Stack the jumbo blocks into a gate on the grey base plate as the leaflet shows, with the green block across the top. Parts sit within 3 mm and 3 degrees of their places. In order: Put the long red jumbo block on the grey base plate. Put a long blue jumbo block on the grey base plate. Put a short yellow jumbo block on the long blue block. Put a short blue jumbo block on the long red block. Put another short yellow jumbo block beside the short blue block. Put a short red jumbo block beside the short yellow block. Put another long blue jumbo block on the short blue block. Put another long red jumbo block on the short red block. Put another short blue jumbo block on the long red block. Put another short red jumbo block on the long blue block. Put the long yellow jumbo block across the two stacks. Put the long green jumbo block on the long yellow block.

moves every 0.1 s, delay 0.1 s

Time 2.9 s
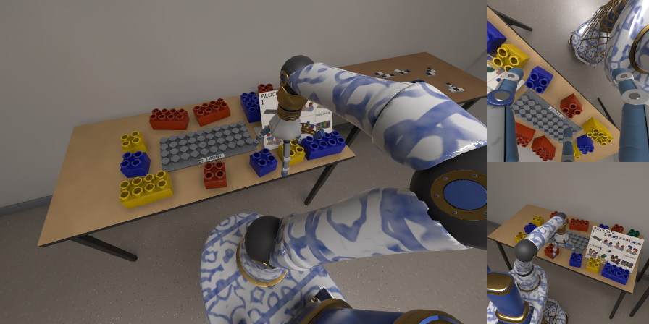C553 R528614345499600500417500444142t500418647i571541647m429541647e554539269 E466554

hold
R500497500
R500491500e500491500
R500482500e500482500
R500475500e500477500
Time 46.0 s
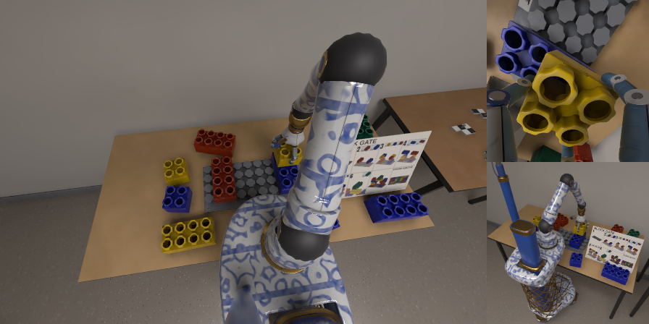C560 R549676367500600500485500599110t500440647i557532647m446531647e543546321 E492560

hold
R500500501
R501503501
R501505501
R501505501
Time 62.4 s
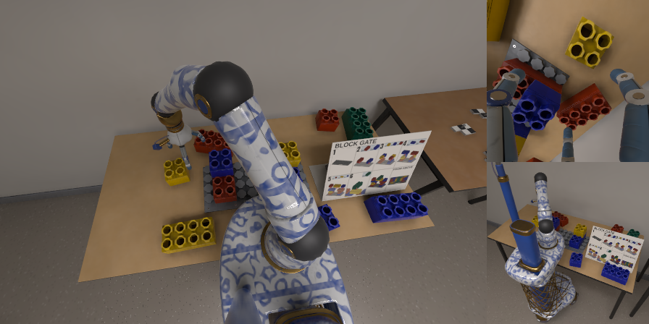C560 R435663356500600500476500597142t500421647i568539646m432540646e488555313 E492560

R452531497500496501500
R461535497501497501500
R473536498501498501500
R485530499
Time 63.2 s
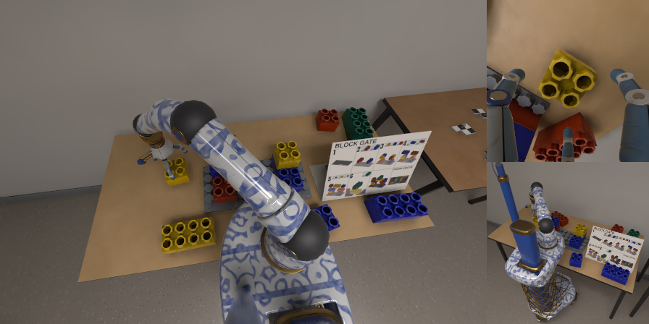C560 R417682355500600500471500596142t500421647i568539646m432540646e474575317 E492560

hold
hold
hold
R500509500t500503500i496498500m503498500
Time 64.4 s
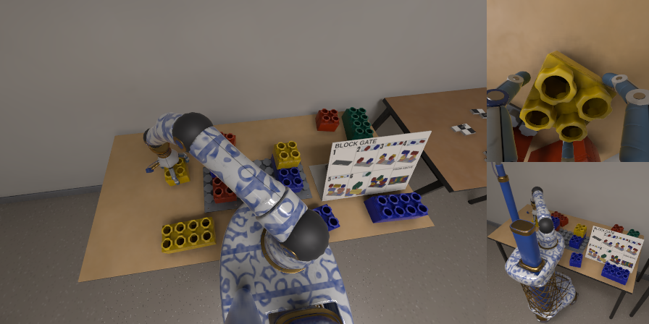C560 R417701355499600500471500596119t500430647i557532646m442533646e470587320 E492560

R500502500t500504500i499500501m500500501
Rt500504500m500500501
Rt500504500
Rt500504500i499500500m501500500
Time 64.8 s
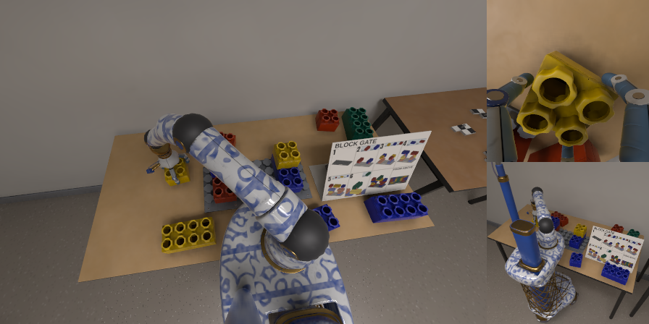C560 R417701355499600500471500596117t500434647i557532647m442533647e470587320 E492560

Ri500501500m500501500
Rt500503500
hold
Rt500502500
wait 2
Rt500497500
Rt500503500i492495501m508495501
Rt500509500i485491501m515491501
Rt500514500i480489501m520488501
Rm519490501
hold
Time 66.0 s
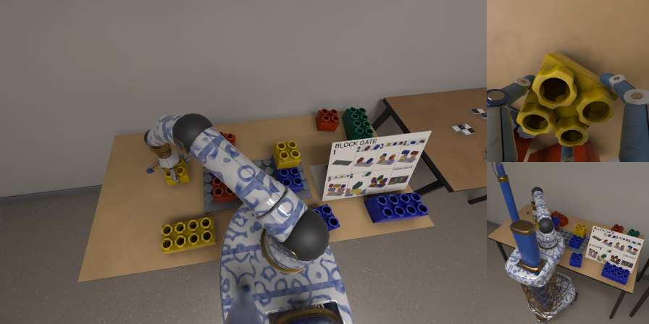C560 R417701355499600500470500596110t500440647i555531647m444531647e470587320 E492560

hold
R501492499
R504483498
R510469494
R517458490500501500500
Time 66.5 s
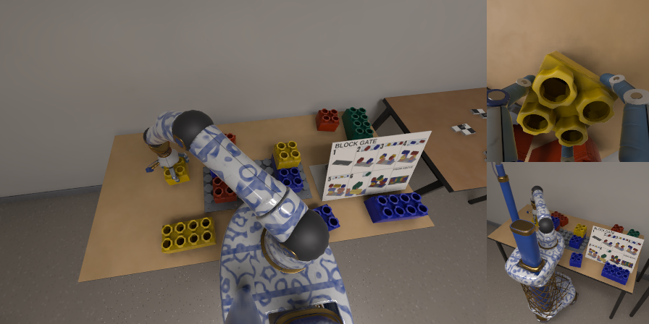C560 R419695353499600500470500596109t500440647i555531647m444531647e472581318 E492560

R524454485
R529454482
R532455481499502499500
R533455481
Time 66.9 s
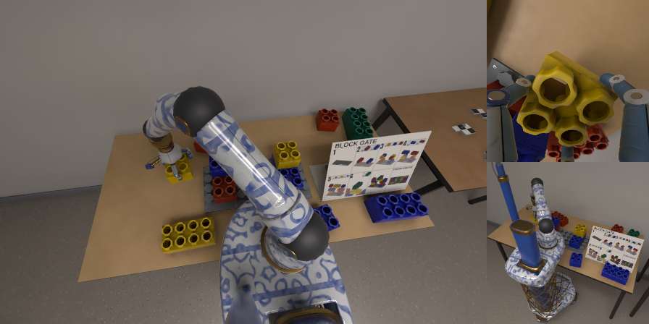C560 R430676347498600501472499596109t500440647i555531647m444531647e482560312 E492560

R534456480499502499500
R535458479
R538465477499502499500m519492501
R543474475499502499500
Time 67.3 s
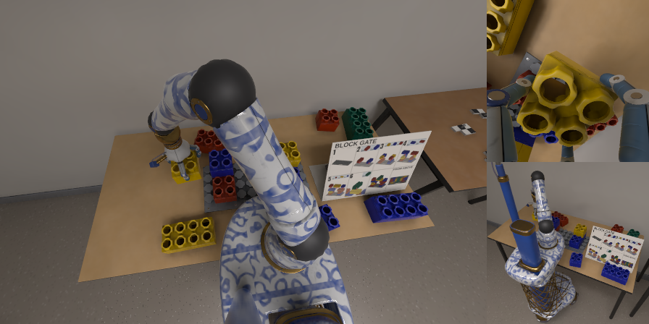C560 R445659338498600501474499597109t500440647i555531647m444532647e496543302 E492560

R548486473499503499500
R551495474499503499500
R553500478499504499500
R552504484500505499500
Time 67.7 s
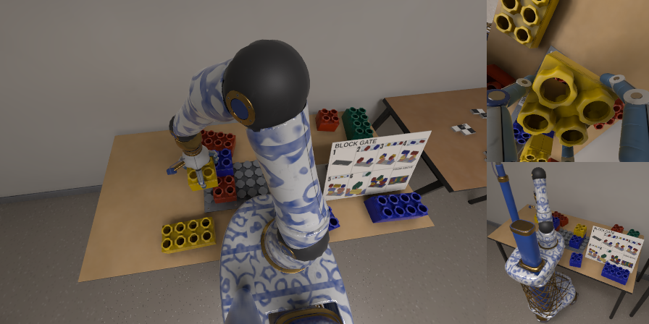C560 R462656329498600501478499597109t500440647i556531647m444532647e506535295 E492560

R540518498500506499500
R525533511499505499500i481492500
R512540513
R504536506
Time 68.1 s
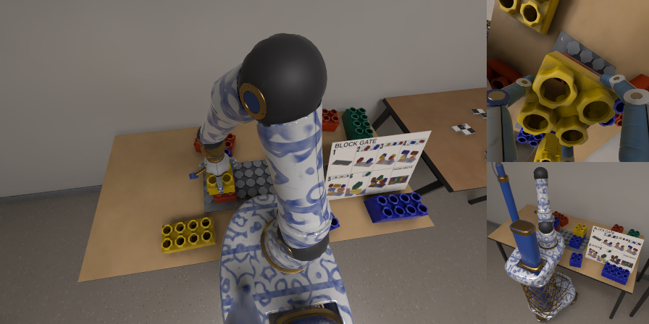C560 R477668330499600500485500599109t500440647i555531647m444532647e508536298 E492560

R501526500
R500516500
R500507500
hold
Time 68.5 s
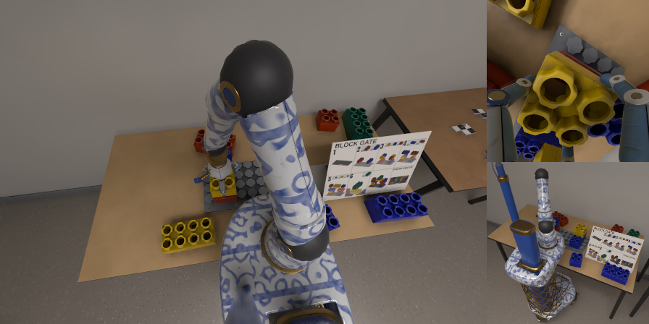C560 R477676330499600500485500599109t500440647i555531647m444532647e504540304 E492560

hold
hold
R500500500
R500502501
R500503503
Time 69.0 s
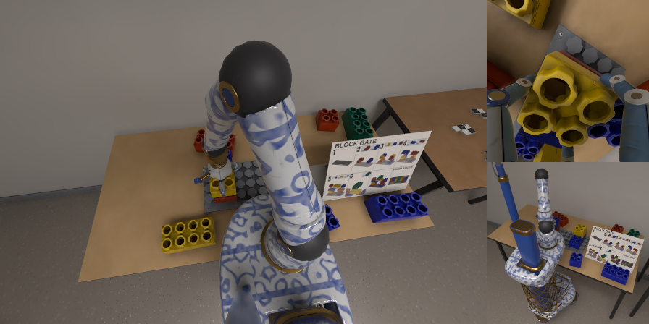C560 R477676330499600500485500599109t500440647i555531647m444532647e503540304 E492560

R500504504
R500505503
R500505501
R500505500
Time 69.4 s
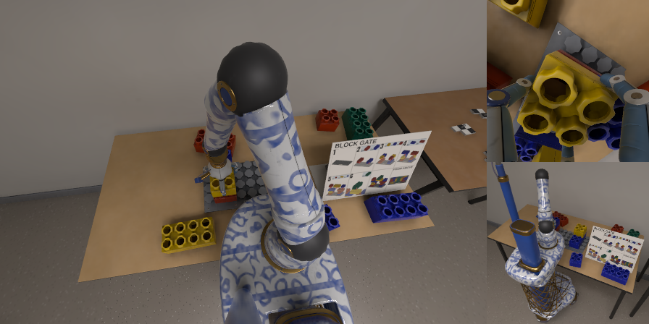C560 R477678331499600500485500599109t500440647i555531647m444532647e502542306 E492560

R500505500
R500506500
R500506500
R500505500
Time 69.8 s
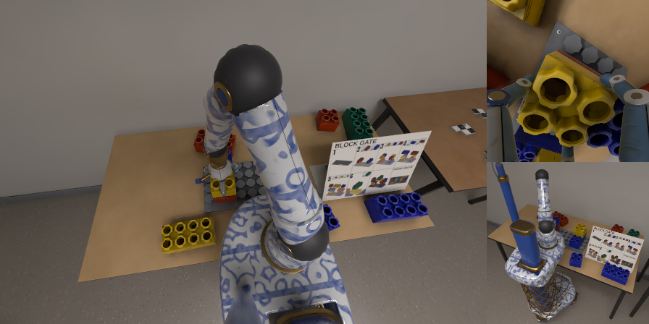C560 R477680331499600500485500599109t500440647i555531647m444532647e501543307 E492560

R500505500i480493500
R500505500
R500504500
R500502500
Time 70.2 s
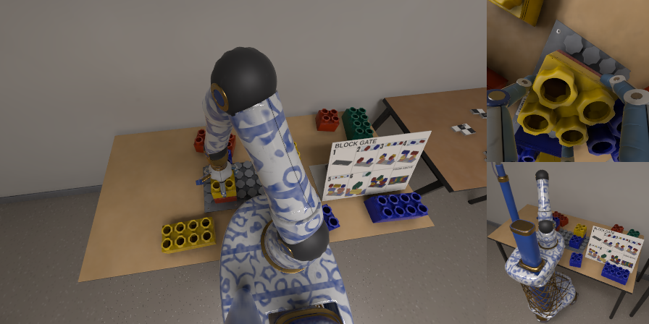C560 R477683331499600500485500599109t500440647i555532647m444532647e500545309 E492560

R500499500i481492500m520492500
hold
R500500500
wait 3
R500501500t500506500i489496501m511496501
R500502500t500501500i499500500m501500500
Rt500499500i501500500m499500500
Rt500498500i501501500m499501500
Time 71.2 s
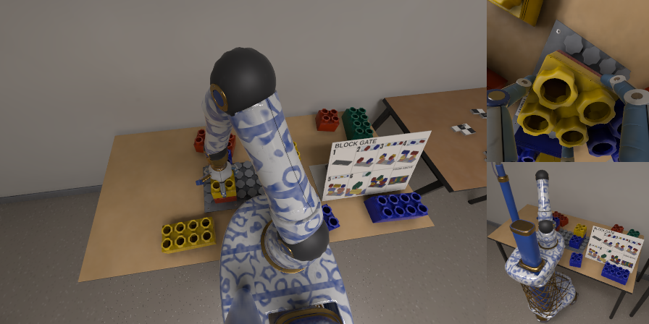C560 R477683332499600500485500599111t500440647i556532647m443533647e499545309 E492560

Rt500498500i501501500m499501500
Rt500497500i502502500m498501500
Rt500490500i507505500m493505500
Rt500487500i512507500m489507500
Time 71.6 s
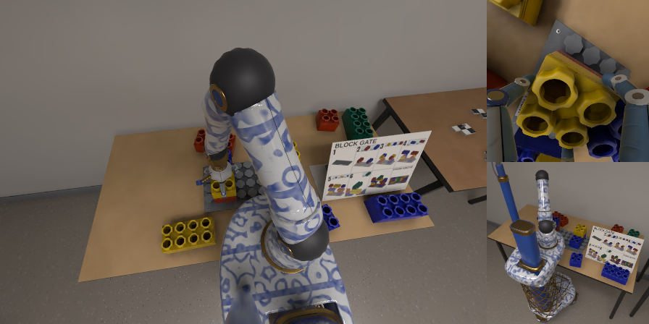C560 R477683331499600500485500599115t500438647i558533647m441533646e499545309 E492560

Rt500490501i509505500m492505500
Rt500492500
Rt500495500
R500496500
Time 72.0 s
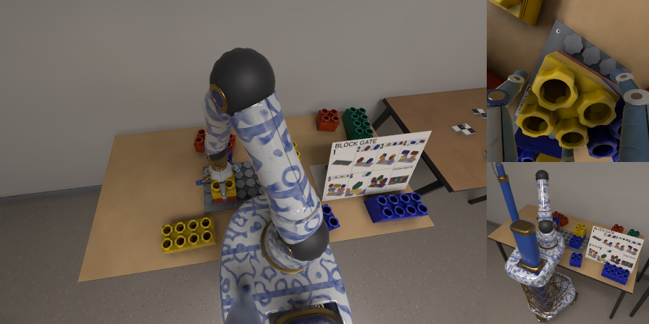C560 R477683331499600500485500599141t500423647i568540647m431540646e499545309 E492560

R500489500
R501480500
R501470500
R500465499
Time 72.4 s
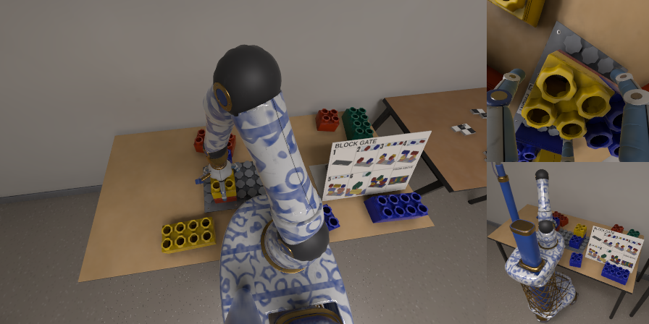C560 R477679331499600500485499599142t500421647i568540647m431540646e502542306 E492560

R500467499
R500475500
R500483501500500499500
R500491500
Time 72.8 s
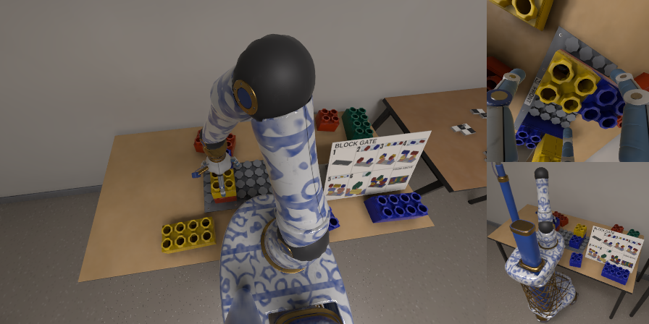C560 R477666331499600501485499599142t500421647i568540647m431540646e509535298 E492560

R500496500
hold
hold
hold
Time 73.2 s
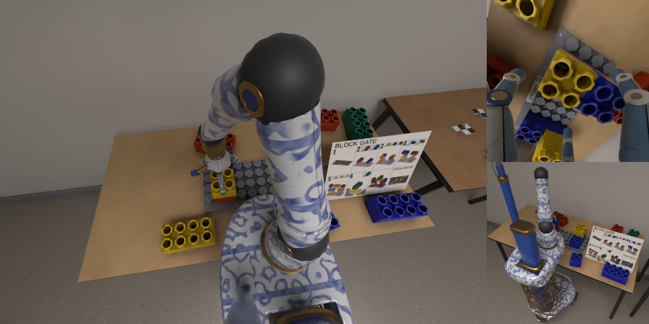C560 R477663331500600501485499599142t500421647i568540647m431540646e510534296 E492560

B498499500
B493495500
B485489500
B477483500
B470478499
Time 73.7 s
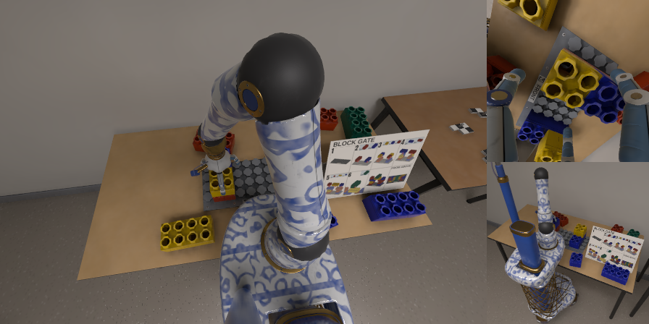C560 R477663331500600500485500599142t500421647i568540647m431540646e511534295 E492560

B464474499
B459471500
B456468500
B454467499
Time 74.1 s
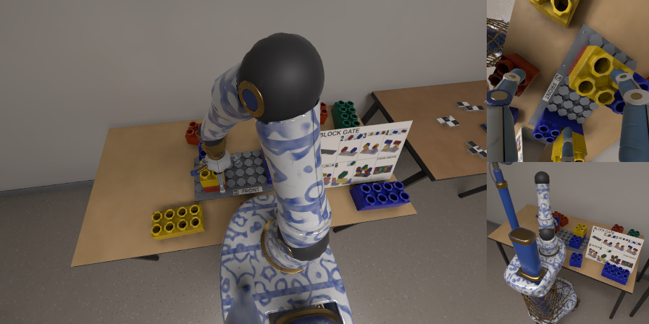C560 R477663331500600501485499599142t500421647i568540647m431540646e512534294 E492560

B454467499
B456468500
B459470500
B463473499
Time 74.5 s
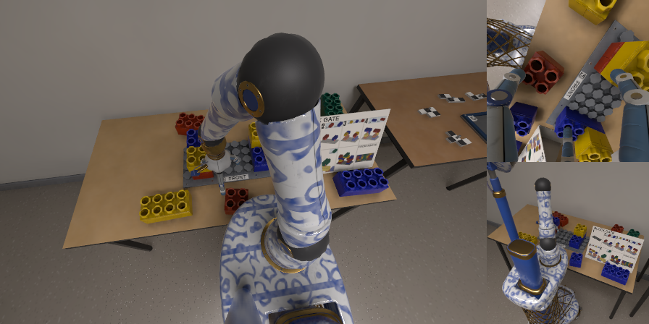C560 R477663331500600501485499599142t500421647i568540647m431540646e510534297 E492560

B468477499
B475482500
B483488500
B491494500
